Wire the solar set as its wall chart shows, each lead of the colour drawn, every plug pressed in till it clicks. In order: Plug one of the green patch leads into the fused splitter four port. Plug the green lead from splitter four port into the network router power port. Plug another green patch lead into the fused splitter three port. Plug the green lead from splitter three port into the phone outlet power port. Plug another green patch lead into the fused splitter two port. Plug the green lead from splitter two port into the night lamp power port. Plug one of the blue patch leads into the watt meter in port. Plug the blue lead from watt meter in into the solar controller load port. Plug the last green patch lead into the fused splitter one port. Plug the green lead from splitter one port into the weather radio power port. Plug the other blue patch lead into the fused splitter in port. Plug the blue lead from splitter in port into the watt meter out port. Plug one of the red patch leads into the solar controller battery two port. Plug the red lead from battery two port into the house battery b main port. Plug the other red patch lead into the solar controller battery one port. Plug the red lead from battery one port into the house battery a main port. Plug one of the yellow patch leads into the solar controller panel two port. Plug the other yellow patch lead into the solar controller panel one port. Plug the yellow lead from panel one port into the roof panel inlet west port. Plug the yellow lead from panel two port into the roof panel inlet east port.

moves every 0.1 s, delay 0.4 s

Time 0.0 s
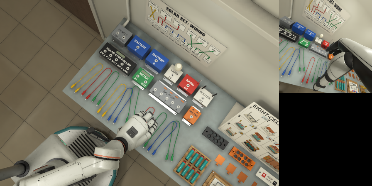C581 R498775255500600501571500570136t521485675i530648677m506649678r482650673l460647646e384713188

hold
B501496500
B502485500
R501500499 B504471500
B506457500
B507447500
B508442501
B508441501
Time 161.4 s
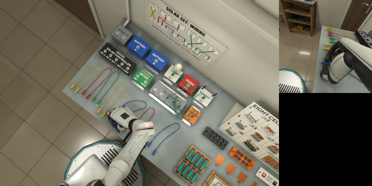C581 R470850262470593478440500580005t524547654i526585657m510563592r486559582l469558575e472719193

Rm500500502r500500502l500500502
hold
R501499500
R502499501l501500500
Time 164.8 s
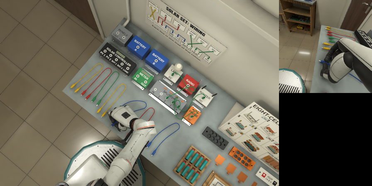C581 R472851263470593478441500580000t525552654i526578656m509562593r486558582l470558575e473720194

R498474499511500484500t501506497i501494497
R500477502511501485500t501508497i501493497
R503479507510501485500t501509496i501492496
R507481511510501485500t501510495i502491495
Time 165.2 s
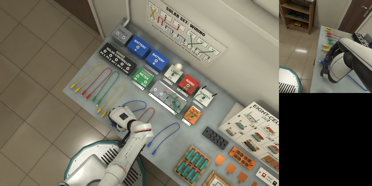C581 R471845262478596484441500580000t524552654i526578656m509564589r486560580l469559572e467716186

R510482516511502485500t501510495i502490494
R513485520511503485500
R515487525511504484500t501511495i502489495
R517489527510505484500
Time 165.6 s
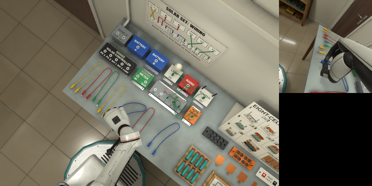C581 R473836264501600500442501581000t525553654i526578657m509564589r486561580l469559572e454712167

R519489530510505484500
R519490531510505484500
R519492532509506484500
R520492533509507485500
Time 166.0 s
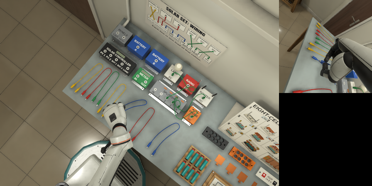C581 R479829274524596515446501584000t525553654i526577656m509564589r486561580l469559572e450713159

R519492533509506485500
R517493532508506485500
R517492533508507485500
R517494533507507485500
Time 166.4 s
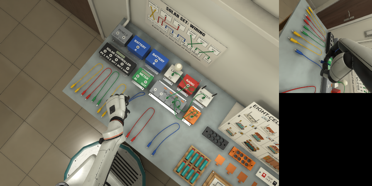C581 R489825288547585523454502589000t525553654i527577657m509564589r486561580l469559572e452712163

R517496534507507485500
R517498535507507485500
R516501536507506484500
R513506535506506484500
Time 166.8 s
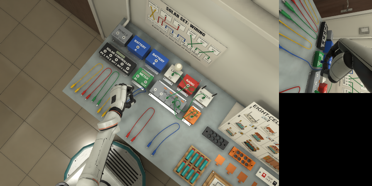C581 R499822302566571526464500593000t525553654i527577657m509564589r486561580l469559572e455713175

R504515531504504485500
R497522525503502487500
R492522516501500491500
R491519509499499495500
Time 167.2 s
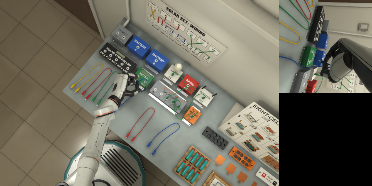C581 R507820317582553523474498597000t525553654i527577657m509564589r486561580l469559572e456717193

R495510503
R499503500500499499500t501508496i501493496m500500499
Rt501507497i501494497
Rt501505498i501496498r499501499
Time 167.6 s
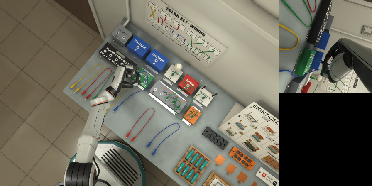C581 R507827328591537520479499598000t525553654i527577657m509564589r486561580l469559572e455725211

R500501499501500500500
R500506499502500499500
R500510499503500499500
R500509499i501495497
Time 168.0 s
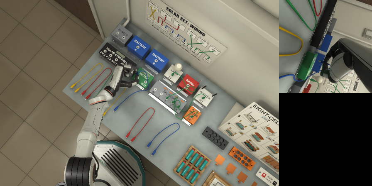C581 R506829330591535520478500598000t525553654i526577657m509564589r486561580l469559572e454727214

R500505499501500499500
R500503499
R500504499i500495498
R500504499
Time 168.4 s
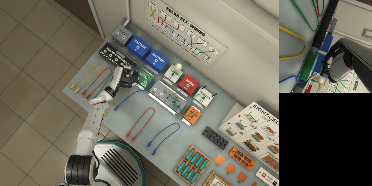C581 R506832330592534521478498598000t525553655i527577657m509564588r485562579l469559572e454728216

R500503498
R500502498t501506497i501494497
Rt502508496i502493496
Rt502509496i502492496
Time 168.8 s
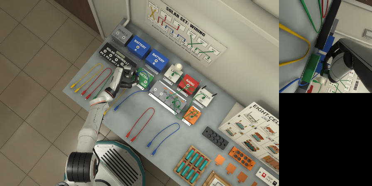C581 R506834330592533522478497598000t525553655i527577657m509564588r485562579l469559572e454730218

Rt502510495i501491495
Rt503514493i502487493m500500501r500500501l501500501
R501503498502500502500t504521489i504481488r500499501
R501505497503500503500t504522488
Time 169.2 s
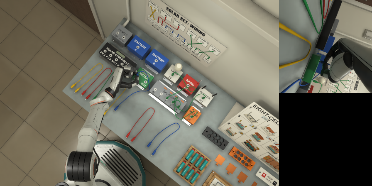C581 R506835330592533522478497598000t524553654i526577657m509564588r485562579l469559572e454730219

R501508497i504480487r500500499
R501511497501500501500
R500512497
R500513497
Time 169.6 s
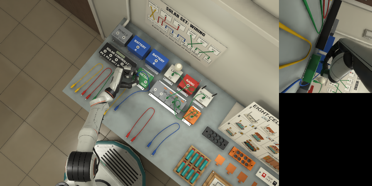C581 R506835330592533522478496597000t524553654i526577657m509564589r485561580l469559572e454730219

R500510497
R500509497
R501504498
R501501499
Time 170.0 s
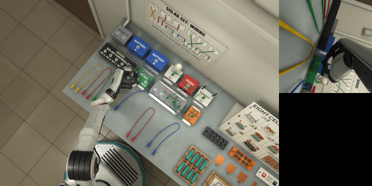C581 R506837329591534523478493597000t523554654i526577657m509564589r486561580l469559573e455731220

R501500499
hold
hold
R500501499
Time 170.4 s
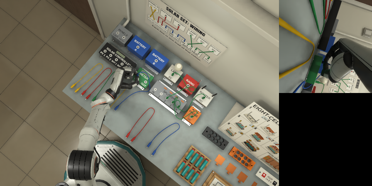C581 R506837329591534523478493597000t522554654i527577657m509564589r486561580l469559573e455731220

hold
hold
hold
hold
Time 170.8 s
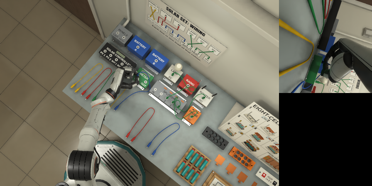C581 R506837329591535523478494597000t523554654i527577657m509564589r486561580l469559573e455731220

hold
Rt502513494i502487493
Rt500502499i500497499
Rt500499500i500501500
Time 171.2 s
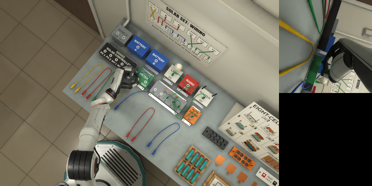C581 R506837329591535523478494597000t523554654i527577657m509564589r486561580l469559573e455731220

Rt500498500i500502500
Rt500498500i500502500
Rt501497500i500502500
Rt501493500i499509499m500499505r500499502l501498503
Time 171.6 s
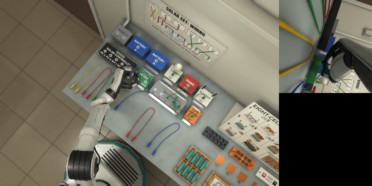C581 R506837329591535523478494597000t522553654i526577657m509564589r486561580l469559573e455731220

Ri498511499m500499508r501495505l501497504
Rt501496500i499507500m499500508r500497508l501498508
Ri500501500m499500508r500499505l500499505
Ri500499500m500499507r500500503
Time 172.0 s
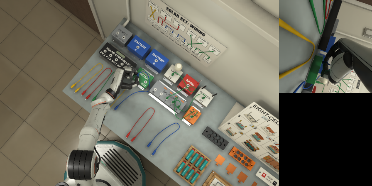C581 R506838329591535523478494597000t522551654i526580657m509564589r486561580l469559573e455731220

Rm500499505r500500503l500500502
hold
R499499499m500500502r500500503l501500502
R498498499r500500503l501500502
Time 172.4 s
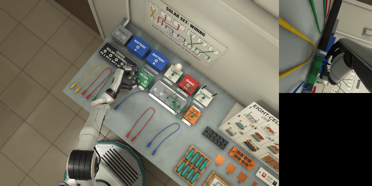C581 R506838329591535523478494597011t524544654i525590657m509563599r486557588l469556580e455731220

R497495498r500500503l501500502
R494492497l500499502
R491489497
R491484497501500501500
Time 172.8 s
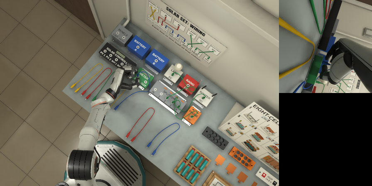C581 R506838329591535523478494597010t524544654i525589657m509562604r486557591l469556582e455731220

R494477497501499502500
R497473497501498505500
R499475496500497509500
R498480493498495512500
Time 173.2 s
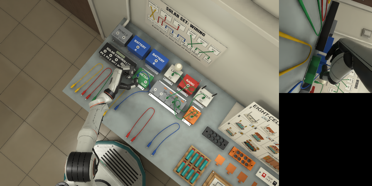C581 R504835329591535523478494597010t524544654i525589657m509562605r486557594l469555585e453729218

R497484490496494513500
R496487487496494513500
R495491485495494513500
R494494484494494512500
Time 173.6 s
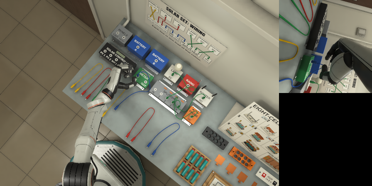C581 R501825328587541526476491597010t524544654i525589657m509562605r486557594l469555585e454723208

R494496484493494512500
R494498484493493512500
R495499485492493512500
R495500484492494512500
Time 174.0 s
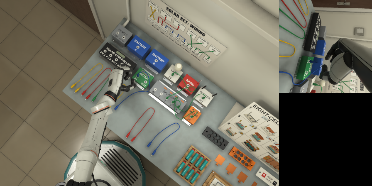C581 R499821324576558530468492594010t524544654i525589657m509562605r486557594l469555585e456717194

R495500485492494512500
R495502484491493512500
R496503484490493512500
R496504485490493512500
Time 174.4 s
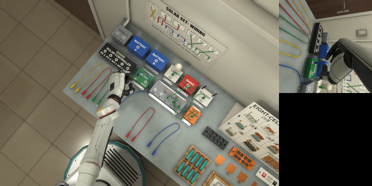C581 R495821317562573530459496591010t524544654i525589657m509562605r486557594l469555585e456715185

R496504485489493513500
R496505485489493513500
R496506486488494513500
R496507487488494513500
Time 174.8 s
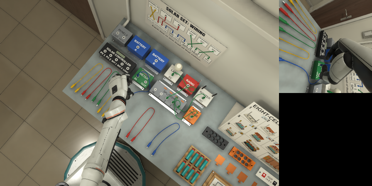C581 R491822311545585526450500587010t524544654i525589657m509562605r486557594l469555585e457714181

R497508488488494514500
R497509489488494514500
R498511491487494514500
R498513492487494514500
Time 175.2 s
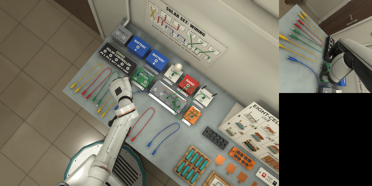C581 R488825304527595516441503580010t524544654i525589657m509562605r486557594l469555585e460715185

R499514494488495514500
R499514495488495514500
R499515495487495515500
R499516495488496514500
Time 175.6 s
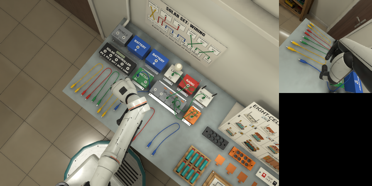C581 R485828299507600501432504573010t524544654i525589657m509562605r486557594l469555585e467718194

R499517495490497511500
R498515495493498508500
R498509497496500504500
hold
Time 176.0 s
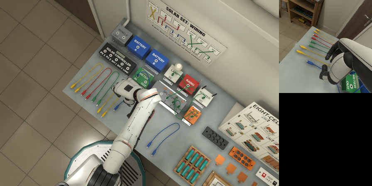C581 R483834295487598482425502567010t524544654i525589657m509562605r486557594l469555585e476726208

R500499499500500500500
hold
hold
R496501493
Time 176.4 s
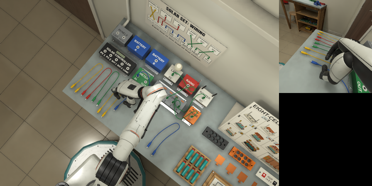C581 R482840294476593471423500564010t524544654i525589657m509562605r486557594l469555585e481733216

R491503488
R487505484
R486508483
R489512486
R493515490
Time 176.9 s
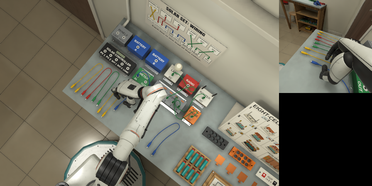C581 R481840293476593471423500564010t524544654i525589657m509562605r486557594l469555585e481733215

R496514494
R498512497
R500508499
R500506499
